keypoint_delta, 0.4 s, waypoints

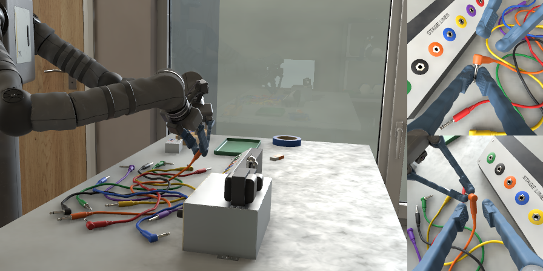R -12 272 1327, 29 66 69, 84 17 -52, 25. L -1 305 1392, 13 68 -72, -99 1 -17, 4. Camera 388, 0 18 98, 100 -2 0

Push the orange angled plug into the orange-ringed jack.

R531502494461482516464495528 L498508503524497499514486492
